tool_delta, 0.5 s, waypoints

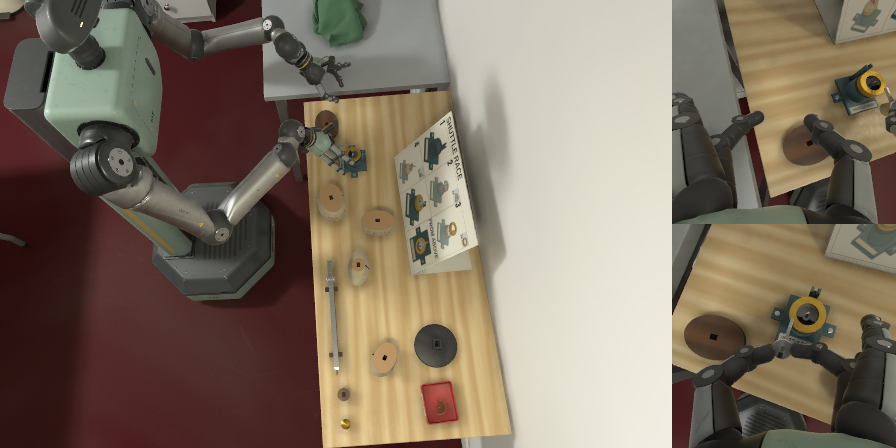R -55 1459 821, 52 81 25, 44 0 -90, 15, tips 0 -19 129, 23 88 140, 0 14 131, -23 92 138. L -48 1421 1011, 64 75 -19, -27 -2 -96, 46, tips 0 33 145, 23 -100 132, 0 -31 147, -23 -100 132. Base. Camera 1548, -3 94 35, 100 4 0

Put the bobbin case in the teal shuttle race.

R541536520500500499485t500503499i500497501m500494497r500500500 L500500500500500500499t500499500i500497497m500500500r500497497 B500500500
